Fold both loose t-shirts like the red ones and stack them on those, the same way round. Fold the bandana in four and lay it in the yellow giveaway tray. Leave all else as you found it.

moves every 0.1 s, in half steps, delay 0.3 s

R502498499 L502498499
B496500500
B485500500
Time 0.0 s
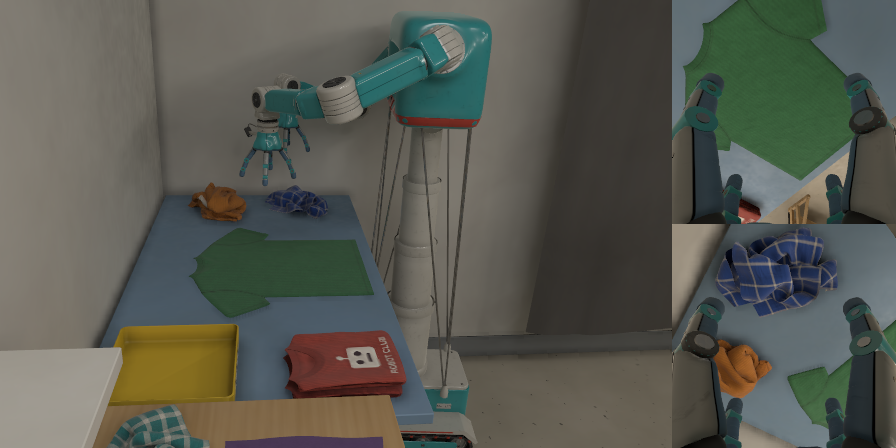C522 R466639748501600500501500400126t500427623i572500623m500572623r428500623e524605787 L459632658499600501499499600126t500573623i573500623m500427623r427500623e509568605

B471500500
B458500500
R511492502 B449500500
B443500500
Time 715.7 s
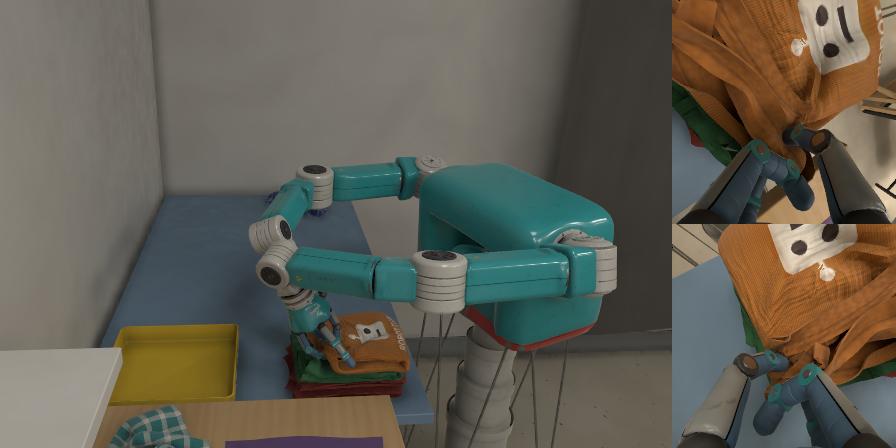C522 R500672533546589507424543451003t500496621i483500579m500513624r402500606e495621599 L508671500546588507576457548006t500506622i483500579m500487625r402500606e552617474

hold
hold
hold
hold
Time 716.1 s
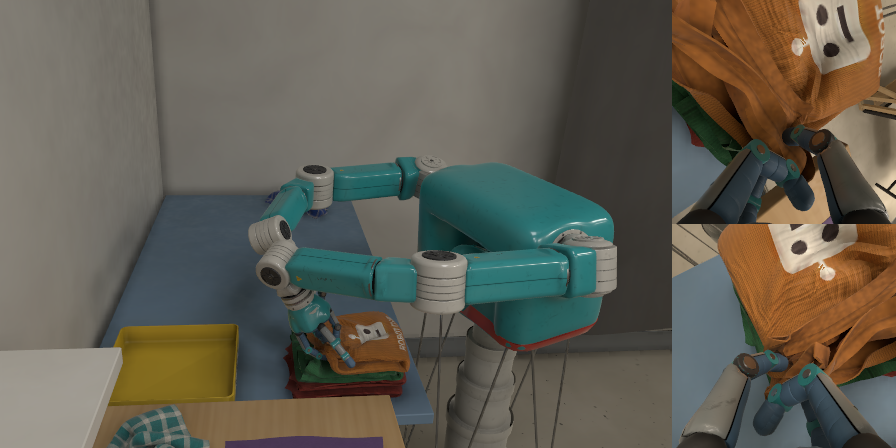C522 R500672533547588506424544451003t500496621i483500579m500513624r402500606e495621599 L508671500546588507576457548006t500506622i483500579m500487625r402500606e552617474

hold
hold
hold
hold
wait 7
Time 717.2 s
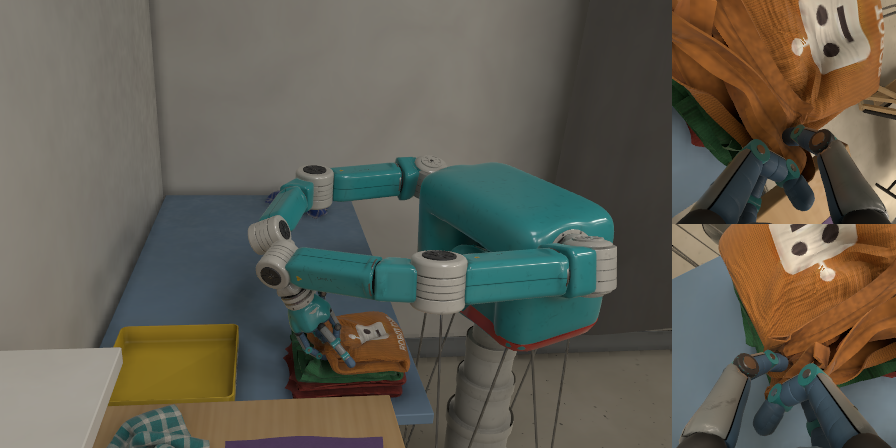C522 R500672533547588506424544451003t500496621i483500579m500513624r402500606e495621599 L508671500546588507576457548006t500506622i483500579m500487625r402500606e552617474

hold
hold
hold
hold
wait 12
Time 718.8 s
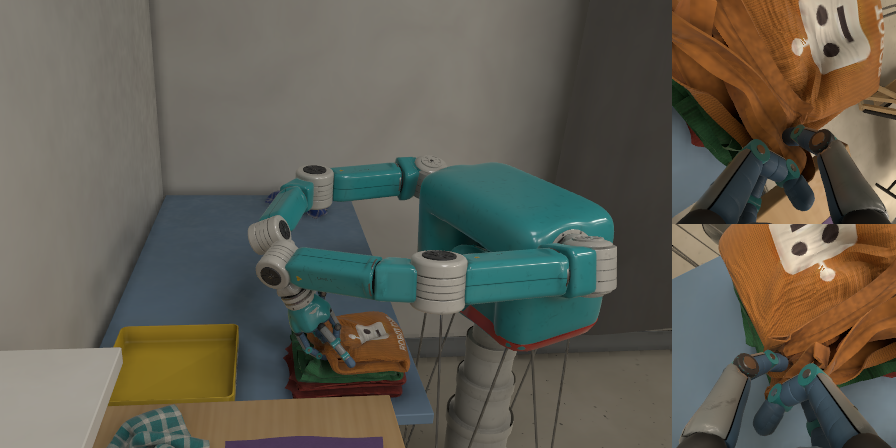C522 R500672533547588506424544451003t500496621i483500579m500513624r402500606e495621599 L508671500546588507576457548006t500506622i483500579m500487625r402500606e552617474

hold
hold
hold
R498500501501500502500 L497500503
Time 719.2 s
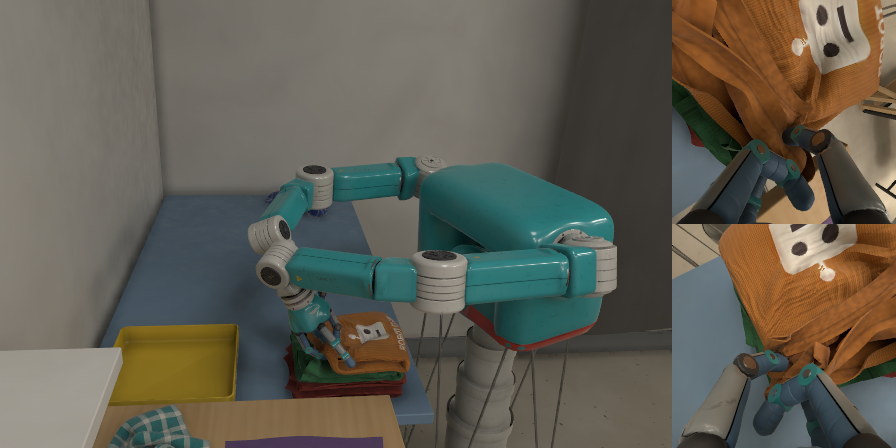C522 R500672533547588506424544451003t500496621i483500579m500513624r402500606e495621599 L508671500546588507576457548006t500506622i483500579m500487625r402500606e552617474

R494504502 L493504503
R491504504499500503500 L493504503499500503500
R493504503 L493504503
R496502501
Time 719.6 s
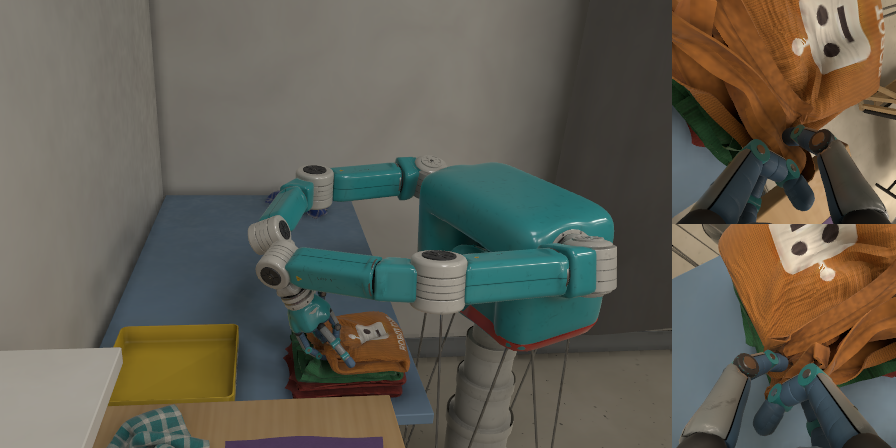C522 R499672533546588507424543451003t500496621i483500579m500513624r402500606e495621599 L507671500546588507576457548006t500506622i483500579m500487625r402500606e551618476

hold
R500496500501500502500
Re500494500
Le502496499
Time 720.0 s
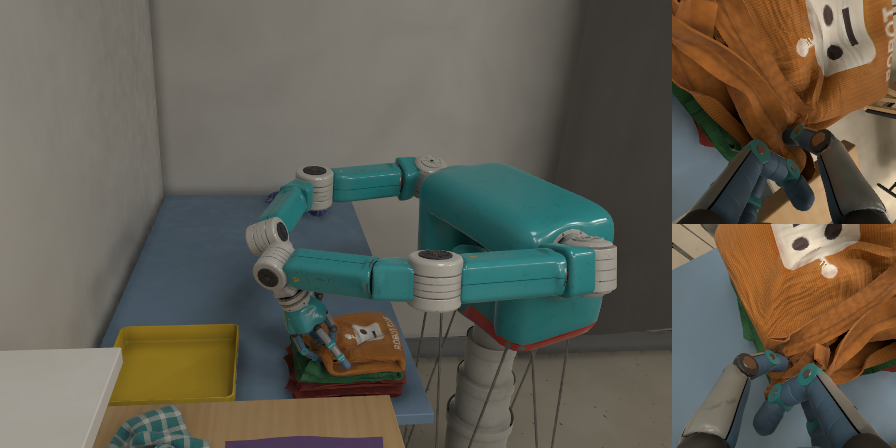C522 R498673533545589506424542451003t500496621i483500579m500513624r402500606e495621599 L506672501545589506576458549006t500506622i483500579m500487625r402500606e551618477

hold
R503496501
hold
hold
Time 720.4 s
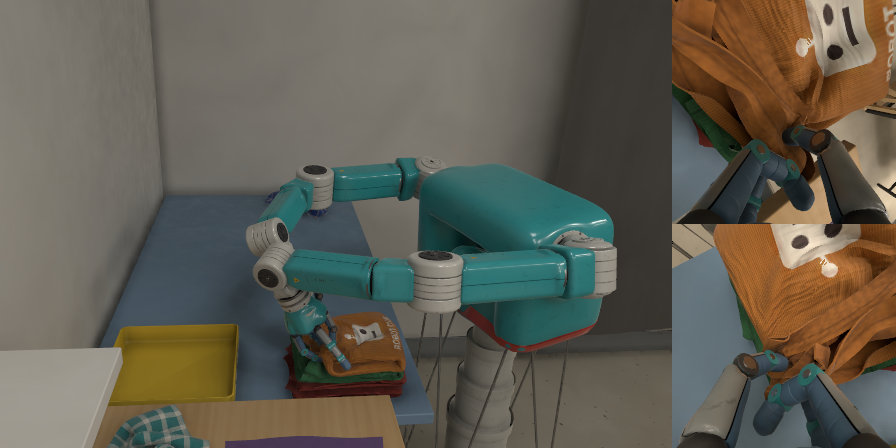C522 R497673533545589507423542451003t500496621i483500579m500513624r402500606e495620599 L506672500545589506577458549006t500506622i483500579m500487625r402500606e551618477

hold
Lt500499498m500506496
Lt500506500m500493500
Lt500505500
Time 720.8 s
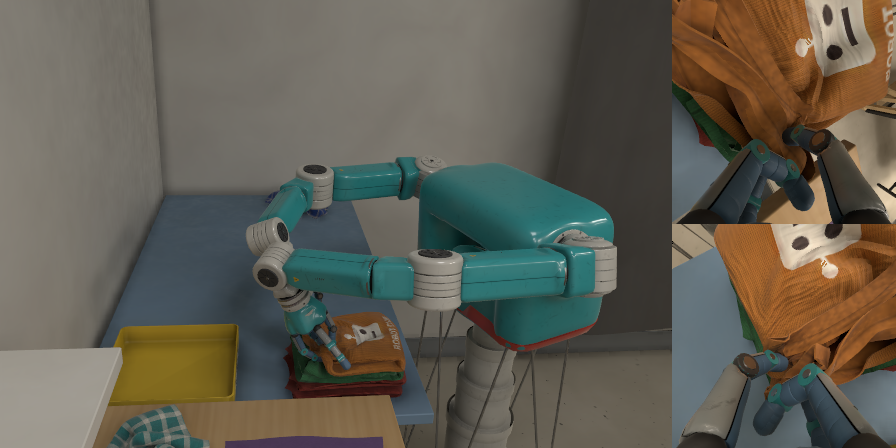C522 R498673533545589506423542451003t500496621i483500579m500513624r402500606e495620599 L506672500545589506576458549006t500506622i483500579m500487625r402500606e551618477

Lt500501498m500493499
Lm500493499
Lm500493499
Lm500493499
